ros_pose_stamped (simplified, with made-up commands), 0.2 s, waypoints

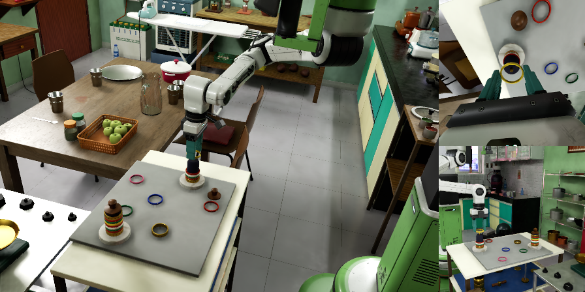R 687 25 141, 0 0 -100, 1 100 0, 48. Base. Camera 335 1036 817, 22 -83 -52, -95 -30 8
pose: {position: {x: 0.6870, y: 0.0252, z: 0.1415}, orientation: {x: -0.003, y: -1.000, z: -0.001, w: 0.000}}
gripper: {position: 0.0482}
base: {forward: 0.0000, left: 0.0000, turn_left: 0.000}

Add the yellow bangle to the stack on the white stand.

pose: {position: {x: 0.6869, y: 0.0250, z: 0.1333}, orientation: {x: -0.003, y: -1.000, z: 0.000, w: 0.003}}
gripper: {position: 0.0448}
base: {forward: 0.0000, left: -0.0004, turn_left: 0.000}
